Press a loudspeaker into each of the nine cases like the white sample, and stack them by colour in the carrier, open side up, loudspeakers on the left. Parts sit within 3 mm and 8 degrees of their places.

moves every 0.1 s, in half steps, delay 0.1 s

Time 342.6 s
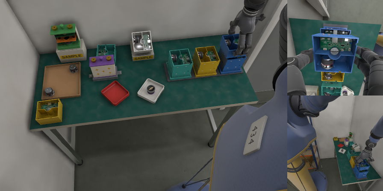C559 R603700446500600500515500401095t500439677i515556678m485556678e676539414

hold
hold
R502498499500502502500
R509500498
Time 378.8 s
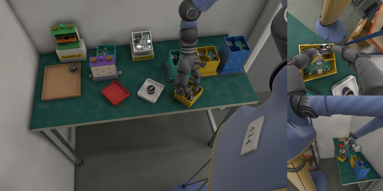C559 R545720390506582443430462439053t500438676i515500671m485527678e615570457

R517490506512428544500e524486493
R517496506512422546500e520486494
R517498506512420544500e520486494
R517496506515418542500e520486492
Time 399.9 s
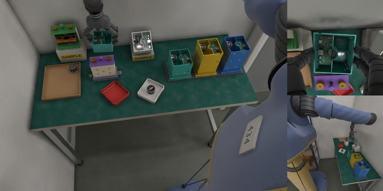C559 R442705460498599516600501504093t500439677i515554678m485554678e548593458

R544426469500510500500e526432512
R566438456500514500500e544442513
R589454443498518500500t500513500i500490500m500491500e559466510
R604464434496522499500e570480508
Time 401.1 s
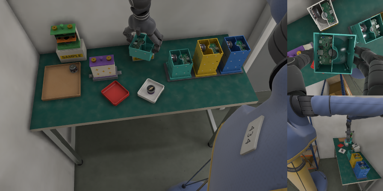C559 R497685427504599514594501465093t500439677i515554679m485554678e586572462

R611530430499524498500
R611536432499524498500
R609544431499522498500
R606550433499522498500
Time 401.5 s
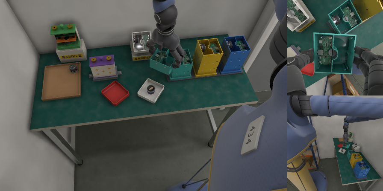C559 R521692414507599513586501449093t500439677i515554679m485554678e598574461

R597554439500520498500
R587562444500518498500
R565572458500514500500
R546582472498510500500
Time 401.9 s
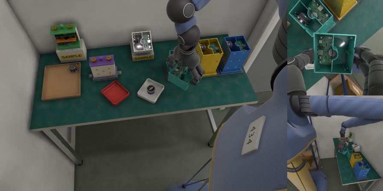C559 R541704401510599513578500437093t500439677i515554679m485554678e602576460

R524586485t500514500i500490499m500490499
R510588494i500489499e466516504
R500578498m500489499
R499562498t500513499i500490499m500490499
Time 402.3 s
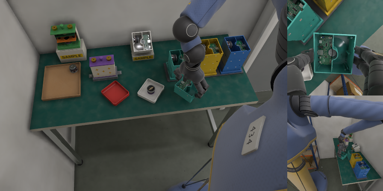C559 R548723398511599512575499434092t500439677i515554678m485554678e596580461

R503540497
R503518497
R500504498t500511500i500491499m500491500
R501500496i500492500m500492500
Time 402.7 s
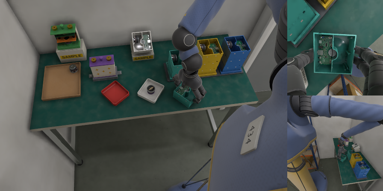C559 R548733398511599511575499434092t500439676i515554678m485554678e590583461

Rt500509501i500493500m500493500
hold
Rt500507500i500495500m500495500
R500498498t500503500i500498500m500498500
Rt500499500i500501500m500501500e513502497
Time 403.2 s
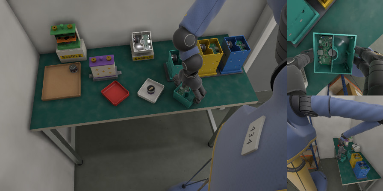C559 R548733398510599511575500434093t500439676i515554678m485554678e590583461

R500496498t500498500i500502500m500502500
R500494498t500497500i500503500m500503500
R500486498t500496500i500504500m500504500
R501476496t500493500i500510500m500510500
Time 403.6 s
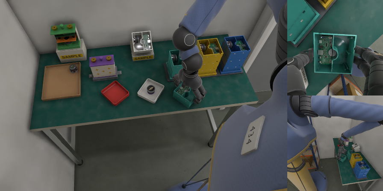C559 R548733398510599511575500434099t500436676i515557678m485557678e591583461

R503462497t500496500
R503454497
R501456496
R500468498
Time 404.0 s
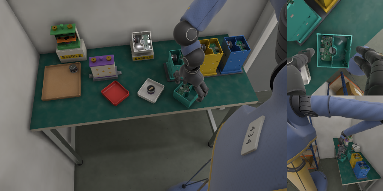C559 R548725398510599511575500434112t500432676i515566678m485566678e596581460

R501482496
hold
hold
hold
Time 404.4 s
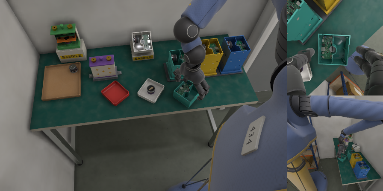C559 R548722397510599511575500434112t500432676i515566678m485566678e598580460

hold
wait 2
R499498498
hold
hold
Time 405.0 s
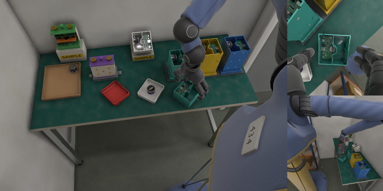C559 R548722398510599511575500434112t500432676i515566678m485566678e597580460

hold
R490490500500506500500t500512500i500492500m500492500
R472484504501516502500t500516500i500488500m500488500
R448472512503528505500t500513500i500488500m500488500
R426462519503540507500t500505500i500488500m500488500
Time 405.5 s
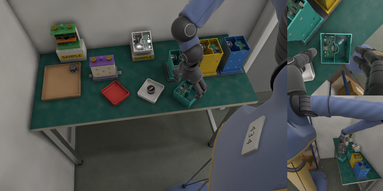C559 R545721398510599511571500430096t500441677i515560678m485560678e596580460

R404452525503550507500t500502500i500488500m500488500
R390448530503558507500t500503500i500488500m500488500
R384450532504562507500t500506500i500488500m500488500
R382452532504564509500t500512500i500488500m500488500
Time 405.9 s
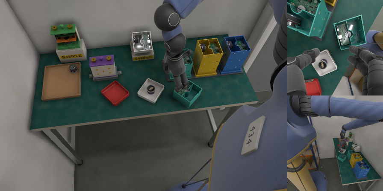C559 R526712404509599509543504410076t500447677i515545678m485545678e589579462

R380456531504564509500t500512500i500489500m500489500
R382460532503564507500t500512500i500495500m500495500e432492502
R379464533503564507500t500507500i500499500m500499500e428490501
R377466535504566509500t500503499i500496499m500497499
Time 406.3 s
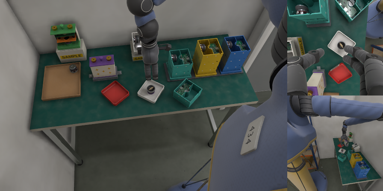C559 R500703410508599507497507400050t500460677i515533678m485533678e575578462

R377472533502566509500t500503500i500498500m500498500
R377476533503566507500
R375480534503566507500t500507499i500496499m500496499e416500490
R375484534503566507500t500501500i500499500m500499500e418498489
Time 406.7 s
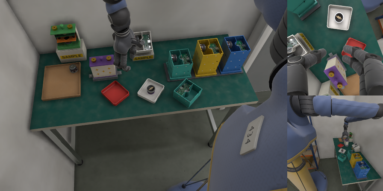C559 R474698418506600505450507414044t500465676i515531678m485531678e558578461

R375488534502568509500t500504499i500496499m500496499e421504486
R377494533503568507500t500500501i500502501m500501501e416502482
R377500533501568506500e405488478
R375504534501566506500e406494472
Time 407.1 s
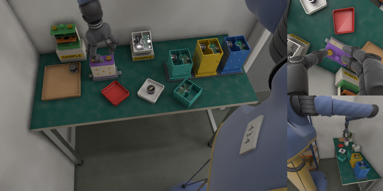C559 R447696425504600503415505448037t500469676i515528677m485529677e540577458

R374504536501566506500i500501500e409508468
R379512533501566506500e406520463
R385524533501564506500e411532460
R394530531501558506500e414534457
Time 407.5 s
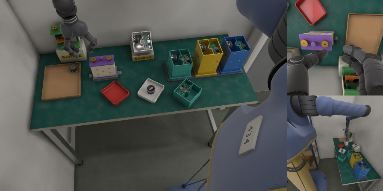C559 R420698432503600500400503495040t500468677i515530678m485530678e519578451

R416546523501546504500
R441562515501534502500
R469578509503518503500
R491584504503506503500
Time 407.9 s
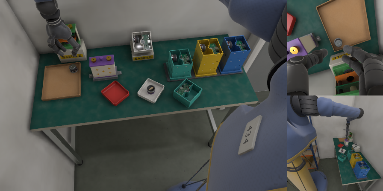C559 R401708437502600499405502530040t500468677i515531678m485530678e503585442

R504576499
R506560499e487534487
R503540497
R503520497
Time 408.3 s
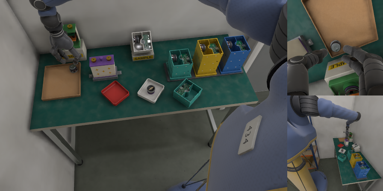C559 R399724438501600500406501533040t500468677i515531678m485530678e499593438

R501506496
hold
hold
hold
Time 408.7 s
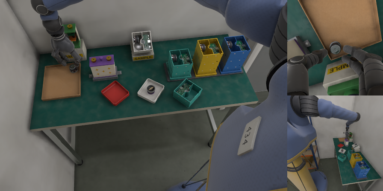C559 R399727438500600500405500532040t500468677i515531678m485530678e498595438

hold
R503504497
R503514497
R503526497
R501530496
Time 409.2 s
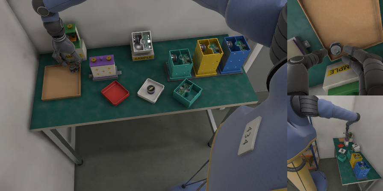C559 R399730438500600500405500532040t500468677i515531678m485530678e498596438

R500526498
R502516499
hold
Rt500499500
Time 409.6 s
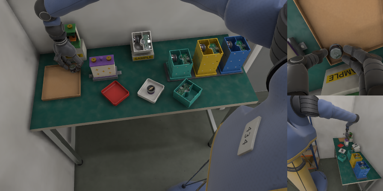C559 R399735438501600500405501532039t500469677i515531678m485530678e497599436

hold
hold
Rt500504500i500492500m500495500
Ri500490500
Ri500495500m500495500
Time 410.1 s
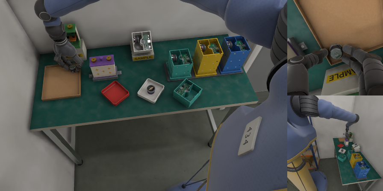C559 R399735438501600500405501532036t500470676i515527678m485528678e497599436

R500500498t500505500i500495500m500495500
Rt500501500i500499500m500499500
Rt500504499i500496499m500497499
Rt500508497i500494498m500495498
Rt500511497i500492498m500493498
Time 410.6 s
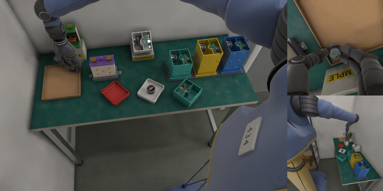C559 R399735438501600500405501532031t500470677i515523678m485524678e497599436

R500496498i500493498m500494498
R501486496m500494498
R504470493500492502500
R507450487500480502500t500508498
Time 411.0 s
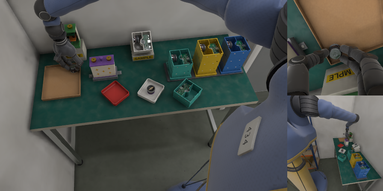C559 R399734438501600500405501532029t500472676i515522678m485524678e497599436

R511434480500462500500t500506498i500495498m500496499e511458513
R513426472500442500500e505446514
R515426464500426500500t500508498i500494498m500495499
R518432459500416498500i500493498m500494498
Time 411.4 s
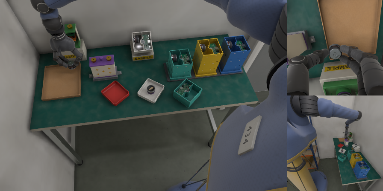C559 R401721434499600500400499499029t500472676i515522678m485524678e501590440

R518438457500410498500t500510497i500492498m500493498
R520446458500408498500e505454505
R520450458499408498500
R518454457499408498500
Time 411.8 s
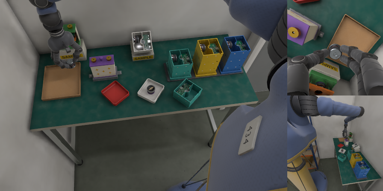C559 R405708425499600500421499438029t500472676i515522678m485524678e504579443

R521466456500410498500
R520470458500410498500e494468499
R518476457500408498500e491468496
R518482457500408498500e492474498
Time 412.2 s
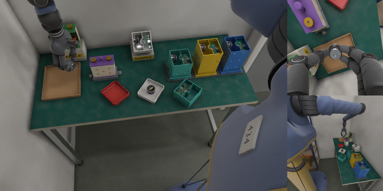C559 R409702417500600500476500403029t500472676i515522678m485524678e505571444

R519488455500408500500e495478497
R520494458500408500500
R520502458500408498500
R518508457499410498500
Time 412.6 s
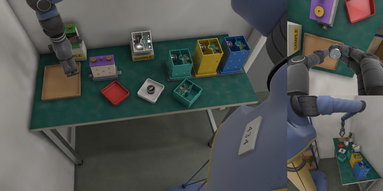C559 R413701408500600500543500410029t500472676i515522678m485524678e505565444

R519516455499410498500e482490490
R520522458500408500500e484490490
R520526458500408500500e478494487
R520532458500408500500e485514492
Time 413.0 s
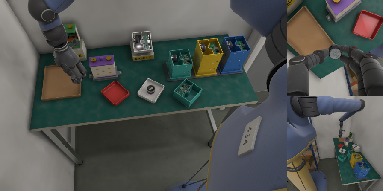C559 R417705400500600500590500456029t500472676i515522678m485524678e501563442

R520540458500408500500e489532495
R522550458500410500500e492550498
R520552458500410500500e489554493
R518558457500408500500
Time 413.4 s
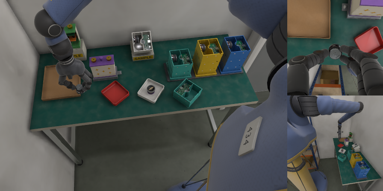C559 R421715391501600500598499520029t500472676i515522678m485524678e498568440

R518564459500412500500e479546485
R517564463500420500500e486552489
R515562471500436502500e488548489
R511554478500456502500
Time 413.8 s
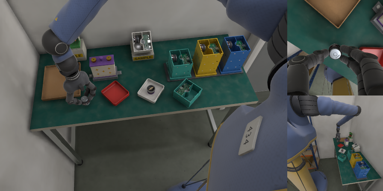C559 R425729383501600500568499573029t500472676i515522678m485524678e494577437

R505534487500474502500
R504522493500488500500
R503510497
Rt500508498i500493498m500494499
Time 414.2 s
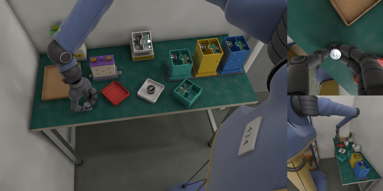C559 R425736381501600500555500584028t500473676i515522678m485524678e492582435

Ri500492497m500494498
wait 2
Rt500504499i500496499m500497499
Rt500501500i500500501m500500501
R503500497t500499500i500502501m500502501
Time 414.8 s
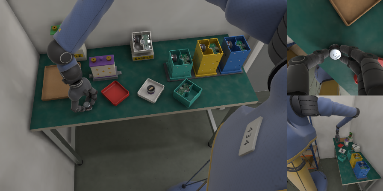C559 R425736381500600500555500584029t500472676i515522678m485524677e492582435

R503496497t500497500i500503500m500503500
R503488497t500496500i500504500m500503500
R503480497501504502500t500492500i500510500m500508500
R503468497503514507500t500495500i500509500m500507500
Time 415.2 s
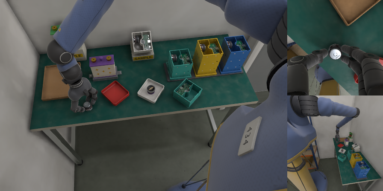C559 R425735381500600500555500583036t500468676i515526678m485527678e492582435

R503460497502528511500t500498500
R501460494502546517500
R502466492501562523500
R502474490499572529500e547514528
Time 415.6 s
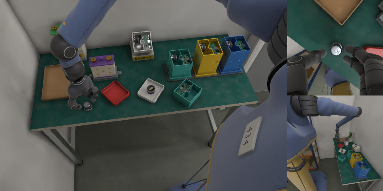C559 R426728381491600503574505567047t500465676i515534678m485534678e498580439

R502480490495578532500e547518526
R503484488490580535500
R502486490487578536500
R505490489483576537500
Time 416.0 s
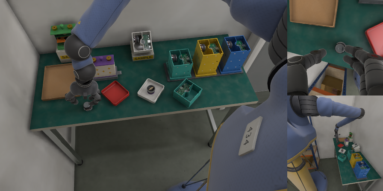C559 R425724379472596508595526516047t500465676i515534678m485534678e507584445

R503492488479576538500
R502494490474574539500e557542520
R502496490471572543500e558544516
R502498490469570544500e562550515
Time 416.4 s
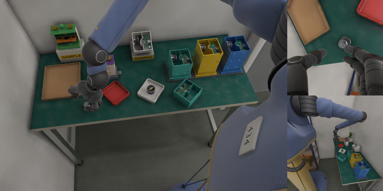C559 R425723378453587514578548460047t500465676i515534678m485534678e517592449

R505502489465564543500e567552514
R502504490464556541500e563548511
R502506492466550539500e552546506
R502506492467546537500e539544501
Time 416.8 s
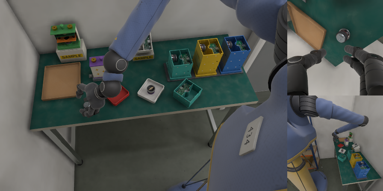C559 R424724376438576519536550421047t500465676i515534678m485534678e529602451

R504508493467540535500
R502508492467536535500
R502510492465534537500
R500510492462534538500
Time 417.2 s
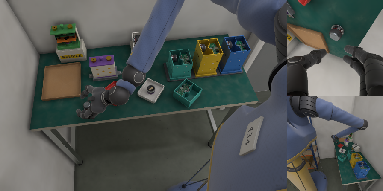C559 R425725375427565523499531405047t500465676i515534678m485534678e534612450

R499512494462534538500
R500514492462534540500e491572467
R500514492462530540500e492574463
R500510492469522534500e499562469
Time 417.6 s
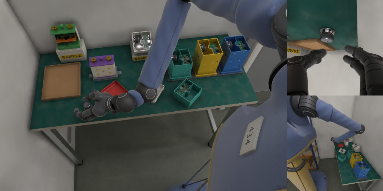C559 R424728374418552525470498405047t500465676i515534678m485534678e534625445

R501506494480516524500e501546478
R499502496490508514500
hold
hold
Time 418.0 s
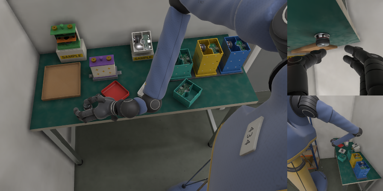C559 R424729374414544526462480410047t500465676i515534678m485534678e534634440

hold
R501496496500500500500t500491500i500494500m500495500
Rt500487501i500493500m500493500
Rt500487501i500490498
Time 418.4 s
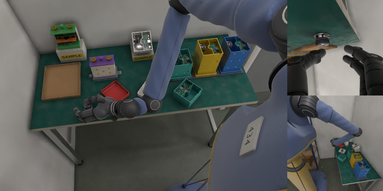C559 R424729374414544526462480410049t500460677i515532678m485532678e534635440

Rt500487500i500490497
Rt500487500i500490497
Rt500487499i500490497
Rt500490499i500490496
